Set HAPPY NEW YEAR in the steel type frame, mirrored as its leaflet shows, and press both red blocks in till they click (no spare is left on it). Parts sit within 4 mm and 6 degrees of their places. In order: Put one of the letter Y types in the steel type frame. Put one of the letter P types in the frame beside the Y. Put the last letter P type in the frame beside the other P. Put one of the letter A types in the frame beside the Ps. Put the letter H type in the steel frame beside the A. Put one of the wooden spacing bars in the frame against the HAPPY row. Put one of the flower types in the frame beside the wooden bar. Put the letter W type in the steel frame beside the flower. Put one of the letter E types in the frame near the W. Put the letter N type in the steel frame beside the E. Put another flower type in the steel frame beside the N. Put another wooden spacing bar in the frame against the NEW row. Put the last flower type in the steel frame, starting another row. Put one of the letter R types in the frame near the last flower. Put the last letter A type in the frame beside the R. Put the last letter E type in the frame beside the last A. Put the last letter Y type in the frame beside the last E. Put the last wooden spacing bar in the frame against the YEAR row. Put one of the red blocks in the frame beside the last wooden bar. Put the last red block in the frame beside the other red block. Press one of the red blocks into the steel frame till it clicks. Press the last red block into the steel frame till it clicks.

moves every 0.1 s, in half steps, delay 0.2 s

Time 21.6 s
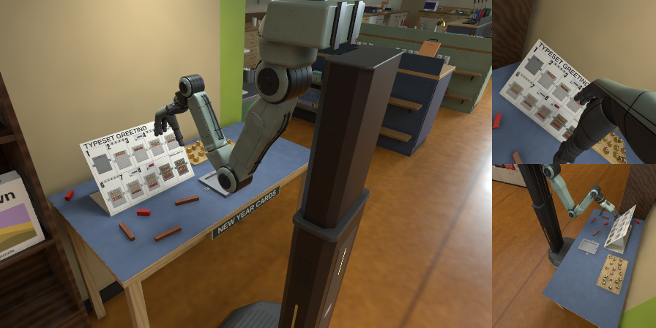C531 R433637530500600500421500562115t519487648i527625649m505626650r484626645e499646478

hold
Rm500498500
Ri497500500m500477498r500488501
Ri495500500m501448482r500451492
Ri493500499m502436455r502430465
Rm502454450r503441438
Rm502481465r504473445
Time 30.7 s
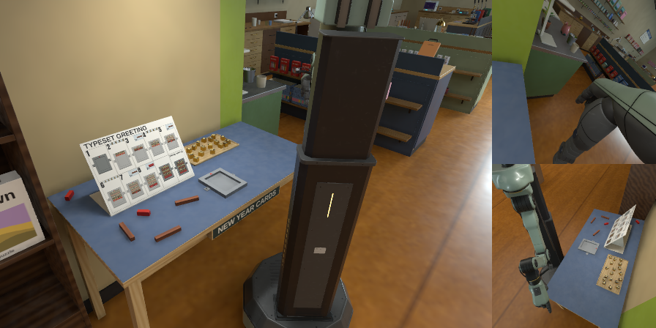C531 R586638669500600500497500600080t520487647i520621650m508553590r487548580e588646584

B516501522
B511501517
R502498498 B506501510
hold
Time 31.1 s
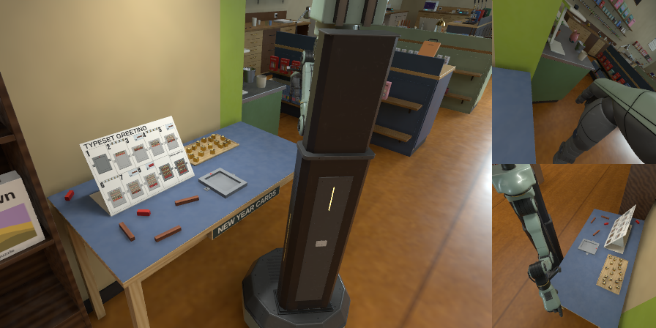C531 R576638677500600500490500599080t520487647i520621650m508553590r487548580e584646592

hold
hold
hold
hold
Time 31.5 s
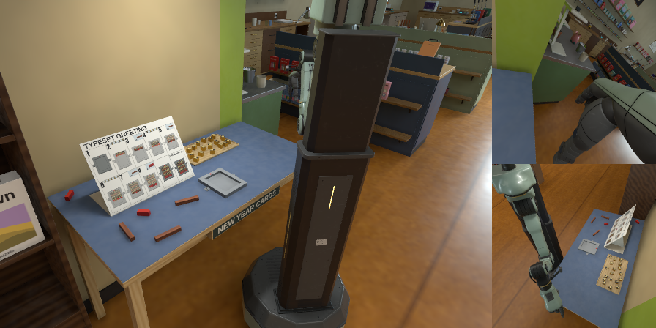C531 R575637677500600500489500599080t520487647i520621650m508553590r487548580e584646592

R500500500
hold
hold
hold
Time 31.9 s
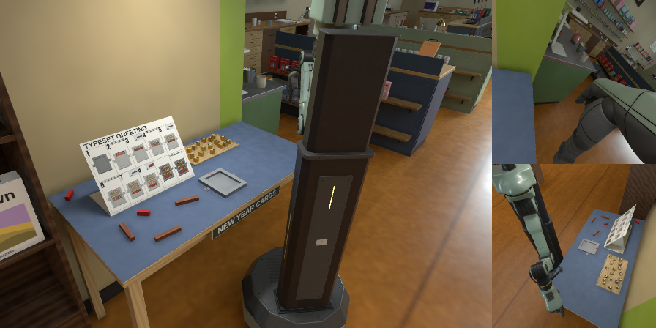C531 R575637677500600500489500599080t520487647i520621650m508553590r487548580e584646592

hold
E510499
E532498
E563497
E594495
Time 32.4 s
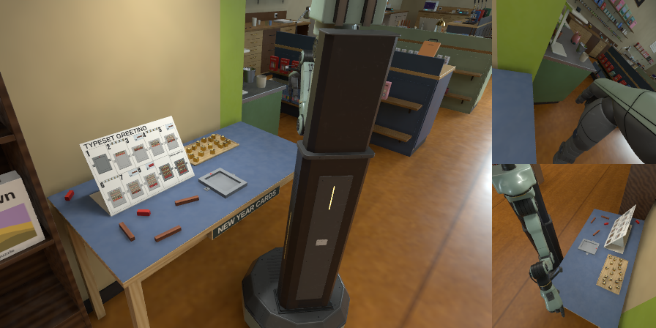C531 R575637677500600500489500599080t520487647i520621650m508553590r487548580e584646592

E621494
E640492
E648492
E645492
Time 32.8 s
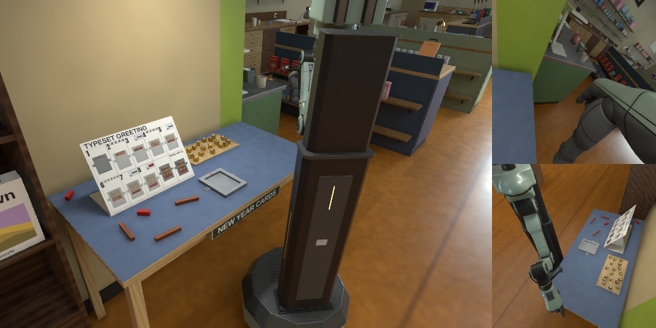C531 R575637677500600500489500599080t520487647i520621650m508553590r487548580e584646592

E631493
E608494
E577496
hold
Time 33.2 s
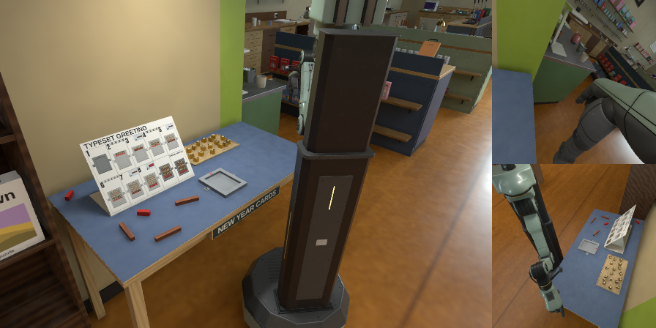C531 R575637677500600500489500599080t520487647i520621650m508553590r487548580e584646592

hold
hold
hold
hold
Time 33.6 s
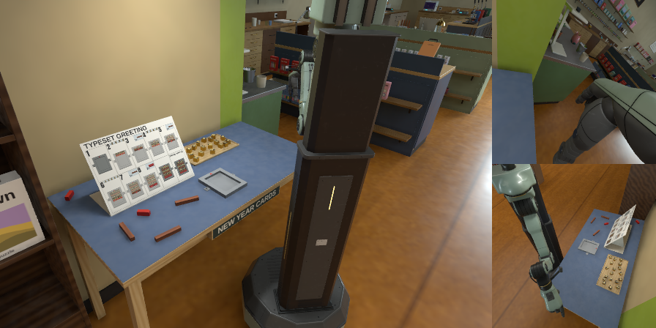C531 R575637677500600500489500599080t520487647i520621650m508553590r487548580e584646592

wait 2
R491506496500498500500t500502500i500498500
R477514491500496500500t500506501i500495500
R455524484500494500500t500508501i500493500
R437534476502490500500t500510501i500495499
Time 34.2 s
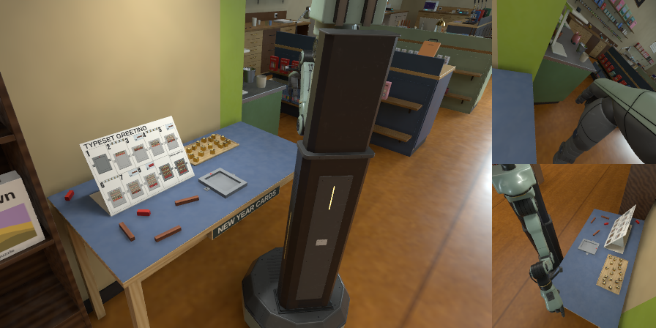C531 R574638676500600500488500599077t520489648i520617651m508553590r487548580e583647591

R421544471502488500500t500510500
R412550467500486502500t500511500i500495499
R410552465500484502500t500511500i500493500
R410552467502484501500t500511500i500491500
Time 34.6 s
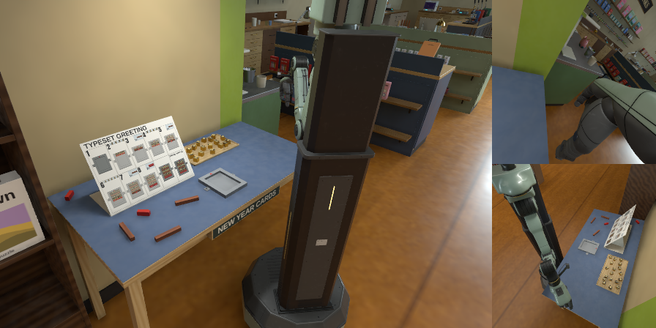C531 R558647671500600501480500598061t520501649i520609650m508553590r487548580e579650580

R410552467502486501500t500511500i500490500
R410552465500486502500t500510500i500490500
R410552465500484502500t500510500i500490500
R410554467502484501500t500509500i500490500
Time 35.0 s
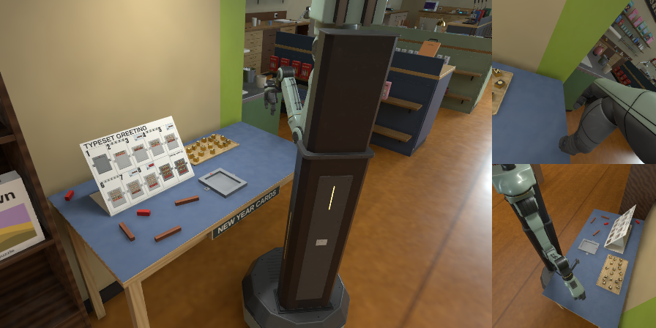C531 R538658663500600501469499595041t520515649i520598650m508553590r487548580e577652570

R410552467503486503500t500509500i500489500
R410552465501486504500t500508500i500494500
R410552465500484502500t500503500i500495500
R408552468500484502500t500503500
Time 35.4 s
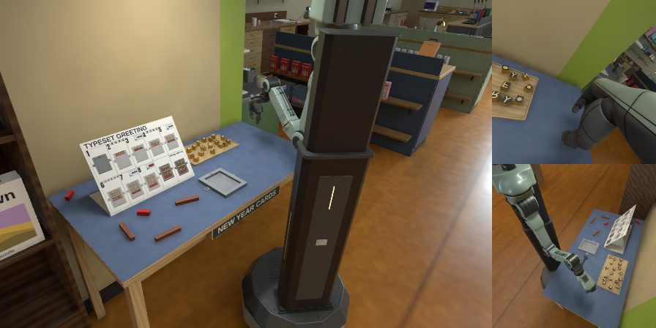C531 R518670656500600503459498591024t520526649i520585651m508552590r487548580e576653564

R409550470501486504500t500504499i500492498m500500499r500500499
R410550467501486504500t500502500i500499500m500500501r500501500
R419546469501486504500i500501500m500500501r500500501
R431540475501488504500r500500501
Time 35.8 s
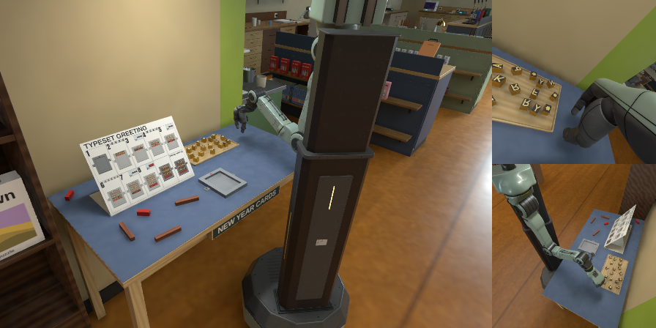C531 R498682648499600503448497586016t520531648i520579650m508552589r487548579e573653564

R451534483500492502500
R471526490500496502500m500500499
R487514497
hold
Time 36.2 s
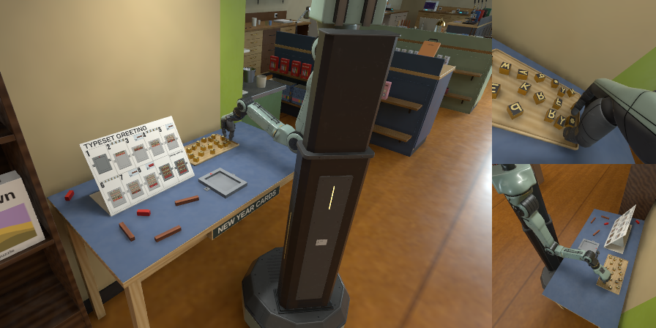C531 R485690643499600503442496581017t520530649i520582650m508552590r487548580e570652564

hold
hold
R499522502500498500500
R499542504
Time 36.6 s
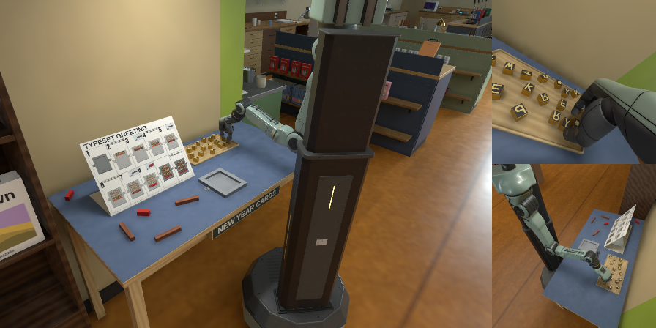C531 R484691643498600503442496581017t520530649i520582650m508552589r487548580e570653564

R499538502
R500520500
R500508500
hold
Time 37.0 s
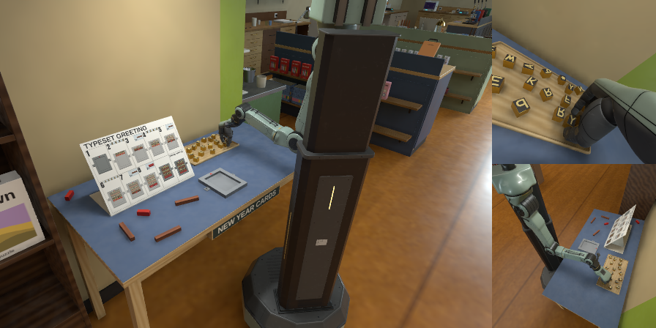C531 R483699644498600503441496581017t520530649i520582650m508552589r487548580e571653564

hold
Rt500502500i500498500
R502500500t500506500i500495500
Ri500495500
Rt500505500i501495500
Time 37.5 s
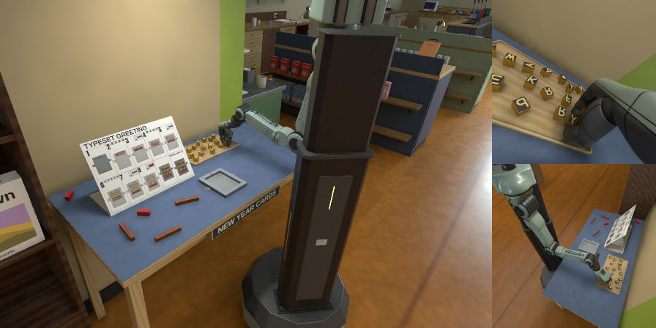C531 R483699644498600503441496581014t520533649i520580650m508552589r487548580e571653564

Rt500505500i500499500
Rt500503499i500496499r500500499
Rt500508497i501490497m500500497r500500497
R500498498t501513496i502485496m500500496r500500496
R500484498i502486496r500500496
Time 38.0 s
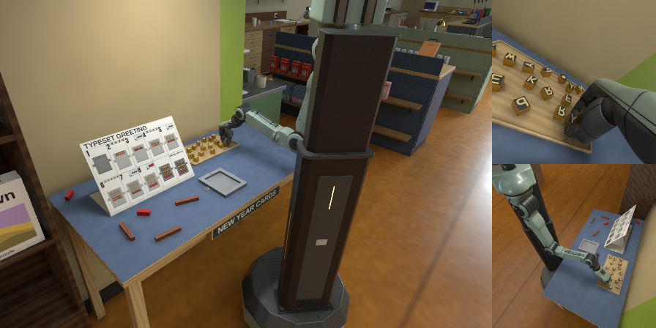C531 R483699644498600503441496581009t520536649i521577650m508552589r487548579e571653564

R500468500t501514496m500500496r500500496
R499456496m500500496r500500497
R499454488500498500500t502514496m500500496r500500497
R496470464m500500496r500501497
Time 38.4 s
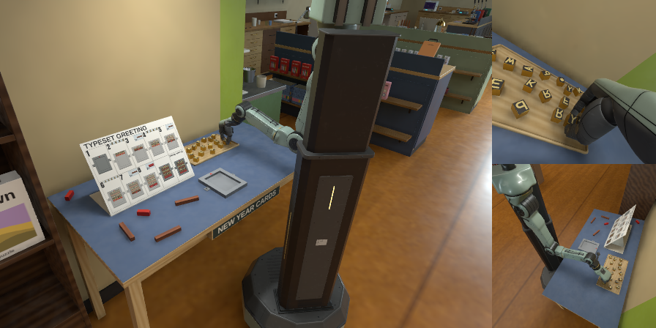C531 R483693643497600504441496581008t519537648i521576650m508553583r487548574e571653564

R492490438500496500500
R489500410500494500500m500500496r500501497
R489500390500494500500
R486500378498494500500m500501497r500501498
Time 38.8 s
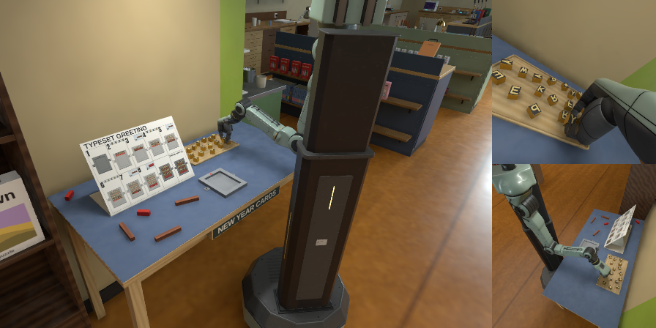C531 R482689630497600504439495579008t520537648i521576650m508553579r487550570e574653559

R485500374498492500500
R485500372498492499500r499502499
R485500372498492500500
R485502374498492500500
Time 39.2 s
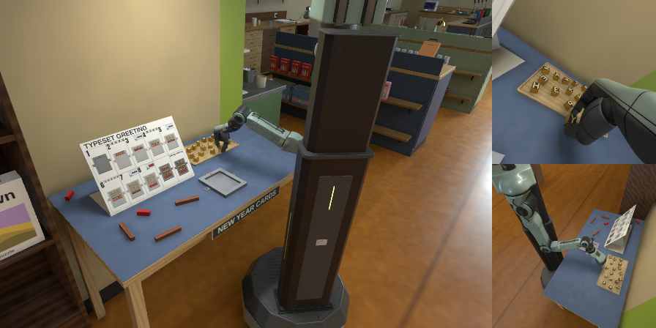C531 R479689602497600504435495576009t520537648i521576650m508554576r487551568e582654553

R486500376498494499500
R484500378498494499500
R483500381498492500500
R485502389496492501500
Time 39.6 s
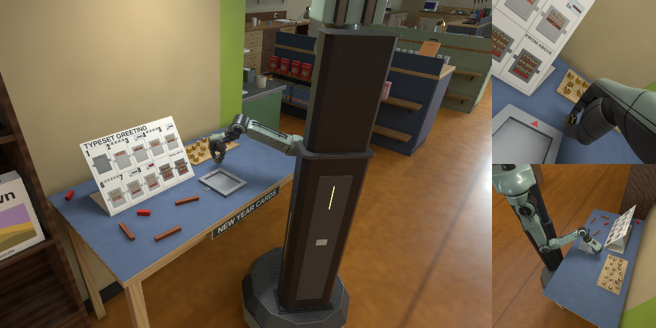C531 R475689575497600504431495572009t520537648i521576650m508554576r486552568e585654552

R488502402496494499500
R492508428498496499500
R494514454
R497512478498498499500
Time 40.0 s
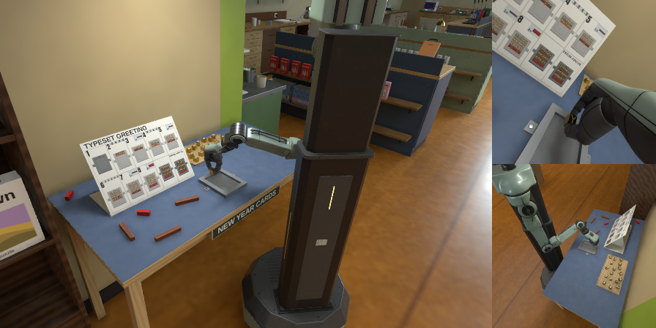C531 R473690554496600504428495569009t520537648i521576650m508554576r486552568e582654552

R499504494
hold
hold
R500508500
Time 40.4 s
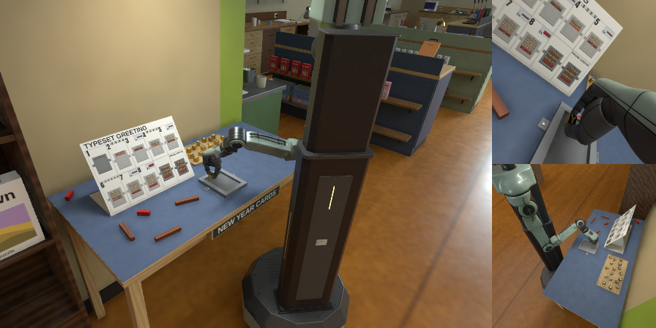C531 R472691551497600503428496569009t520537648i521576650m508554576r486552568e581654551

R500518500
R500526502
R500530500499500502500
R500522498
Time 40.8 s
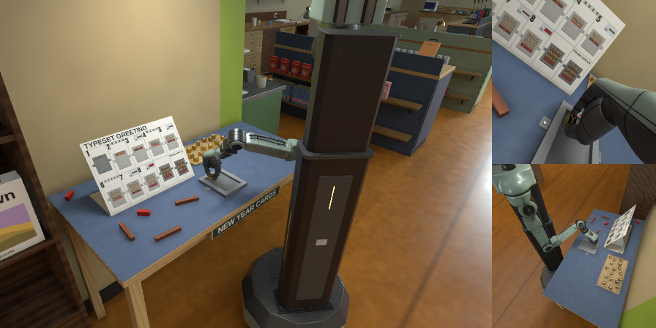C531 R472695551497600503427496569009t520537648i521576650m508554576r486552568e581654552

R497510497
R497502497
hold
hold
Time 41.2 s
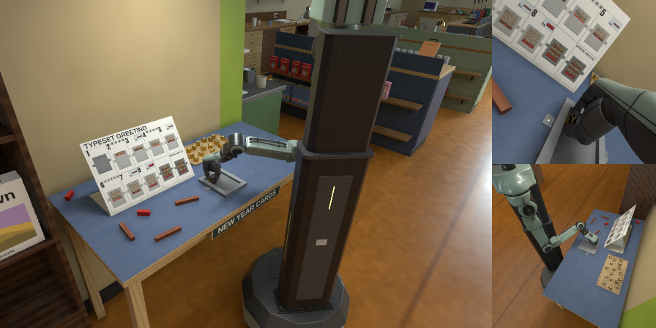C531 R472699550496600503428496569009t520537648i521576650m508554576r486552568e582654552

hold
R500500500t501507498i501493498
Rt501500500i500499500
Rt500499500i500501500
R500500500
Rt499500500i500501500
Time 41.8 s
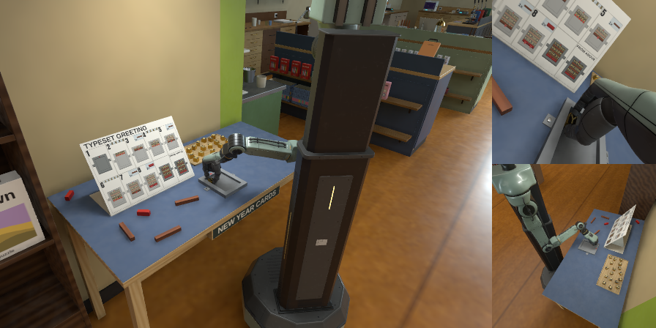C531 R472699550496600503428496569011t520535649i521577650m508554576r486552568e582654552

R500498500t500499500i500501500
R500484500t500496500i499504500
R500468500
R500462508500496500500m500499503r500499503
R499466523500492500500m500498508r500499506
